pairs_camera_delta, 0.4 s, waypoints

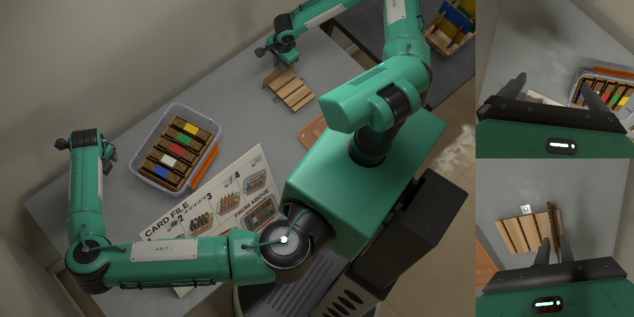R 142 -312 1978, -3 42 91, -65 -70 30, 20. L -388 48 1665, -3 41 91, 48 -79 37, 110. Base. Camera 1749, 3 -41 -91

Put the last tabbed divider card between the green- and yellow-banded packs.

R: position x=+0 y=+0 z=+0 rotation rx=+0.1 ry=+0.0 rz=+0.0 grip=-16 | L: position x=+0 y=+0 z=+0 | base forward=+0 left=+0 turn_left=+0.0
